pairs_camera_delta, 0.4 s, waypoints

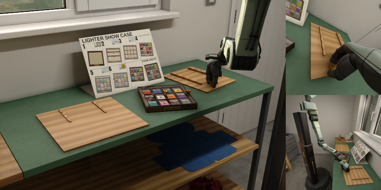R 360 -64 1659, -1 92 40, -10 -40 91, 33, tips 19 30 149, 31 82 150, 8 83 149, -13 48 80. Base. Camera 629, 1 -92 -40

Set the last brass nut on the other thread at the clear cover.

position x=+1 y=+1 z=+1 rotation rx=+0.0 ry=+0.3 rz=-0.4 grip=-8 thumb thumb_x=+0 thumb_y=+5 thumb_z=+0 index index_x=+0 index_y=-4 index_z=+0 middle middle_x=+0 middle_y=-4 middle_z=+0 ring ring_x=+0 ring_y=+0 ring_z=+0 | base forward=+0 left=+0 turn_left=+0.0
